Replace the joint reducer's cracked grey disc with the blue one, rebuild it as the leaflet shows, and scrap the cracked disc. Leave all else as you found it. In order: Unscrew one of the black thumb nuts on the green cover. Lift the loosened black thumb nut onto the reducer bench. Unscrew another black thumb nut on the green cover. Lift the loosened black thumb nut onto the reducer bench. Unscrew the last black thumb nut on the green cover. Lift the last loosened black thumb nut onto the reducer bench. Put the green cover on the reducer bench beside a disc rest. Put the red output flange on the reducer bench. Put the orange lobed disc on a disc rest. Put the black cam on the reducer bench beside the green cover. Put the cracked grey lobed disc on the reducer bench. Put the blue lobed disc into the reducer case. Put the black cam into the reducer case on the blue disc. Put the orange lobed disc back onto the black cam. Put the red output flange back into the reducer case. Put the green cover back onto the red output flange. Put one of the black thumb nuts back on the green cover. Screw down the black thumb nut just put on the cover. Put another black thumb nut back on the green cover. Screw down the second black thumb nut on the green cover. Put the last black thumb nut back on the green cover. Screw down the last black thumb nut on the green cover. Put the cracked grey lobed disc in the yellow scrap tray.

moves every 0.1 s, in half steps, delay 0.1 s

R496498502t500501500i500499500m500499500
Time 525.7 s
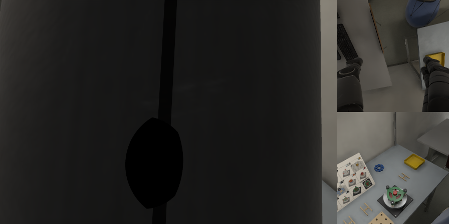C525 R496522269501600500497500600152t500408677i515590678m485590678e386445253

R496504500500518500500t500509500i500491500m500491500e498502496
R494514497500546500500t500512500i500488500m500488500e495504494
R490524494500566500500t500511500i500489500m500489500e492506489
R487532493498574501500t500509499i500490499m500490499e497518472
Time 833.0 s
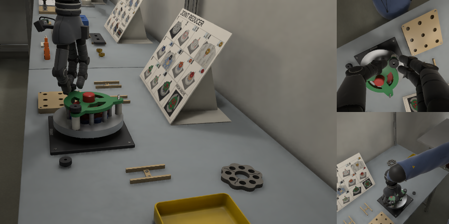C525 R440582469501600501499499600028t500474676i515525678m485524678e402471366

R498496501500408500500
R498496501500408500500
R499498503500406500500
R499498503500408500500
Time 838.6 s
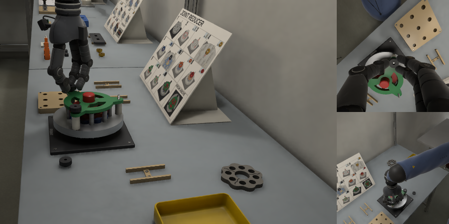C525 R439582469501600501555499583015t500480676i515518678m485517678e404472366

R496496502500594500500
R497498504500592500500t500509497i500493498m500493498
R497498504500564500500t500504499i500497499m500497499
Rt500499500i500501500m500501500
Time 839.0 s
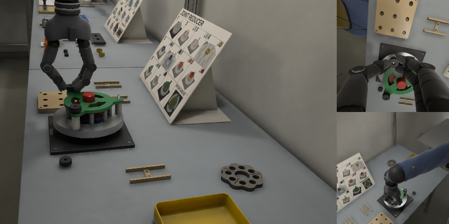C525 R439582469501600500594499534016t500479677i515518678m485517678e405474366

Rt500499500i500502500m500502500
Rt500498500i500503500m500503500
Rt500497500i500504500m500504500
Rt500497499i500504500m500504500
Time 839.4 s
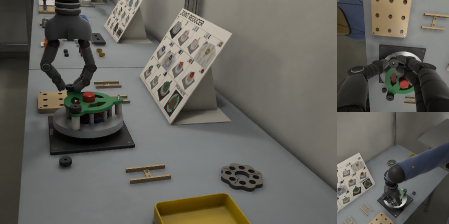C525 R439582469501600500594499533022t500476677i515521678m485520678e405474366

hold
Rt500499500i500502500m500503500
R496496500500472500500e487490498
R496496497500434500500
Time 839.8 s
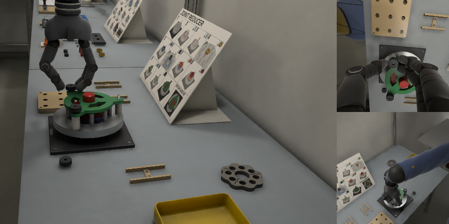C525 R439582469500600500591499541027t500474676i515524678m485523678e404472366

R496494497500412500500
R499496498500406500500
R500498500500408500500
R500498500500406500500
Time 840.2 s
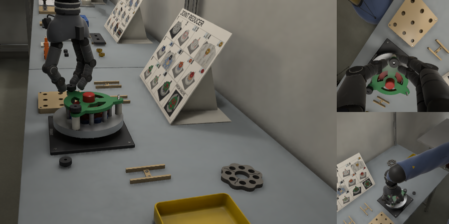C525 R439582469500600500544499590027t500474677i515524678m485524678e402471366

R500496500500406500500
R498496501500408500500
R498496501500408500500
R500498500500406500500
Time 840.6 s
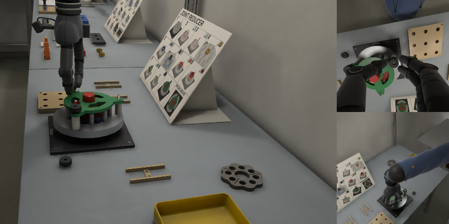C525 R439582469500600500474500597027t500474677i515524678m485524678e401469367

R501498502500406500500
R499498503502408499500
R497496504502408499500
R498496501499408498500
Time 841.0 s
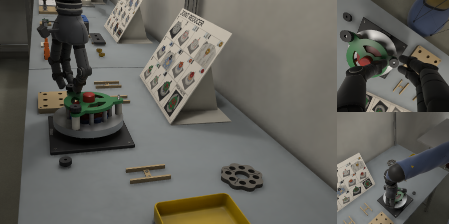C525 R440582469500600501417500556027t500474677i515524678m485524678e400468368

R499496503499408498500
R497498504500408500500
R496498502500406500500
R496496502500408500500
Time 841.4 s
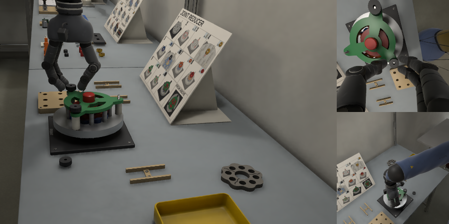C525 R440582469500600500401500488027t500474677i515524678m485524678e399466370

R496496502500406500500
R496498502500406500500
R495498503500408500500
R495496503500408500500
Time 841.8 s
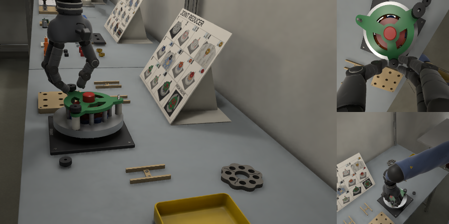C525 R440582470500600500433500426027t500474677i515524678m485524678e398464371

R495496503502408499500
R496498502502406499500
R496498500500408500500
R496496500500408500500
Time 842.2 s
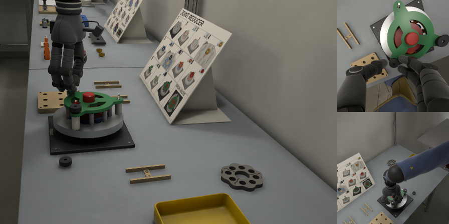C525 R439582470500600500498500400027t500474677i515524678m485524678e396462372

R496496500500408500500
R496498500500408500500
R496498500500408500500
R495496498500408500500t500503500i500497500m500497500
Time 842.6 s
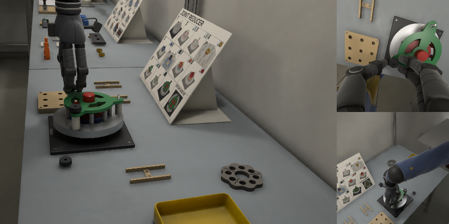C525 R439582470500600500563500423027t500474677i515524678m485524678e395460373

R495496498500406500500t500505500i500495500m500495500
R497496499502406499500t500505500i500495500m500495500
R497498499500428500500t500505500i500495500m500495500e503506492
R497498499500468500500t500502500i500500499m500494500e512516489
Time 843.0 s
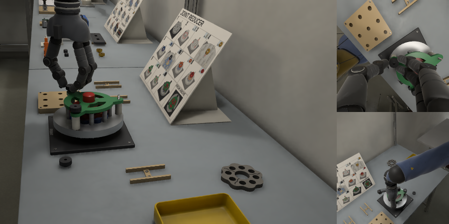C525 R438582469501600501597499477019t500479677i515520678m485520678e393460372

R498498501500514500500t500503499i500498499m500498499e527534479
R498498501500556500500t500506497i500495498m500496498e528532481
R497498504500582500500t500510496i500492498m500494497
R497496504499590498500
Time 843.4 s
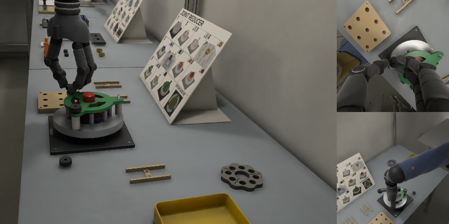C525 R439582469500600501585500447017t500480676i515519678m485518678e397464370

R499498503499594498500m500494498
R499498503500592500500
R501496502500594500500
R500496500500592500500m500493498e513516491
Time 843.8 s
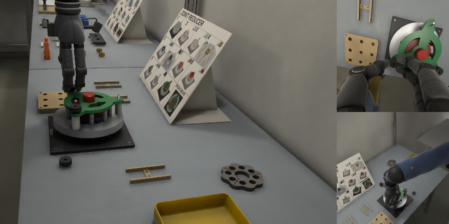C525 R439582470501600500529500404016t500480676i515518678m485518678e399465370

R500496500500594500500
R500498500500592500500
R500498500499592498500
R500496500499592498500
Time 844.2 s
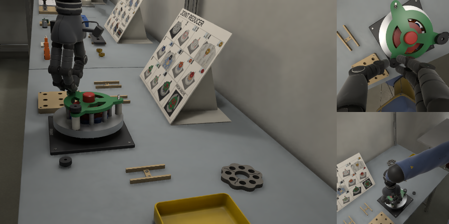C525 R440582470501600500460501408016t500480676i515518678m485518678e401467369

R500496500500594500500
R499498498500594500500
R499498498500594500500
R499496498500594500500
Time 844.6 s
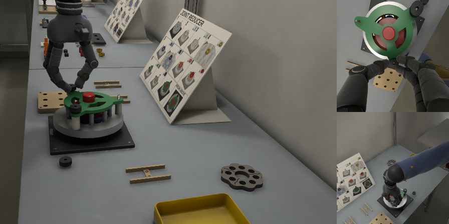C525 R440582470500600501409501458016t500480676i515518678m485518678e402469368

R497496499500592500500
R497498499500590500500
R496498497500590500500
R496496497499590498500e495498498
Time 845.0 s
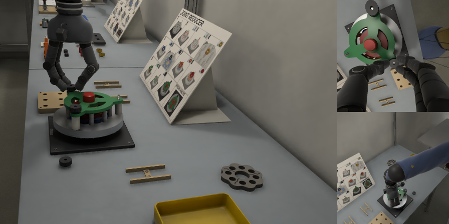C525 R440582469500600501404500527016t500480676i515518678m485518678e402470367

R497496499499592498500
R496496500500592500500
R495498498501592502500
R496498500500594500500
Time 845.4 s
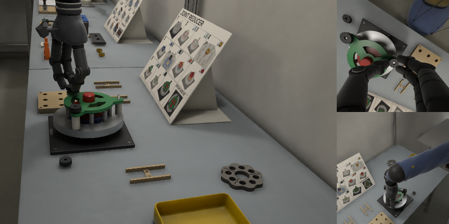C525 R440582469500600501444500583016t500480676i515518678m485518678e402470366

R496496500500594500500
R496496500500592500500
R496498500500594500500
R495498503500592500500
